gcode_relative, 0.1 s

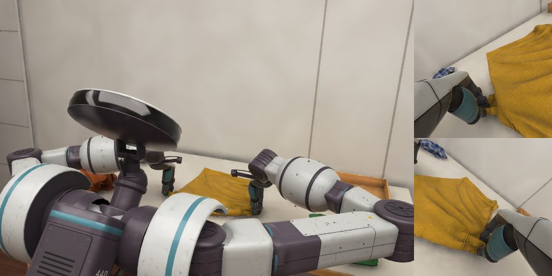R 753 -151 825, 1 0 -100, 97 25 1, 0, tips 23 47 154, 31 68 155, 6 63 155. L 747 220 821, 1 0 -100, -96 -26 -1, 0, tips 18 -51 152, 32 -63 155, 6 -61 153. Base. Camera -482 -473 1487, 88 37 -30, 40 -92 3

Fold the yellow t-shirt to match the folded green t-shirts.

T2 G91 G1 X-0.4 Y0.2 Z-0.4
